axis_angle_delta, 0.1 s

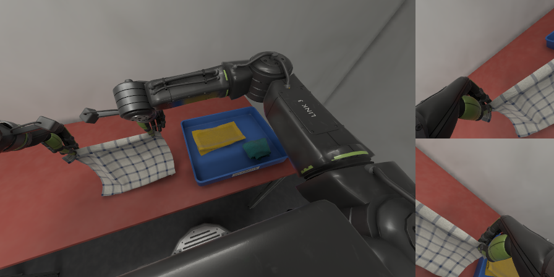R 471 70 233, -1 1 -100, 100 2 -1, 0, tips 15 37 124, 21 49 125, 5 50 125, -13 47 121, -28 49 109. L 464 316 232, -2 0 -100, -100 -2 2, 0, tips 16 -39 125, 23 -51 126, 4 -48 125, -13 -47 122, -27 -49 110. Base. Camera 96 -20 609, 59 -19 -78, -30 -96 0

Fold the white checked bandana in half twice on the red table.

right position: 3.4 0.1 -1.7; rotation: 0.30 -0.95 0.12 0.3; thumb: 0.3 2.0 -0.8; index: -0.1 -1.1 -0.5; middle: 0.0 -0.5 -0.2; little: 0.0 0.1 0.0
left position: 3.4 0.1 -1.7; rotation: 0.13 -0.97 0.19 0.3; thumb: 0.1 -2.3 -0.9; index: -0.3 1.2 -0.5; middle: 0.0 0.6 -0.3; ring: 0.0 0.0 0.0; little: 0.0 0.0 0.0
base: 0.0 0.0 0.0
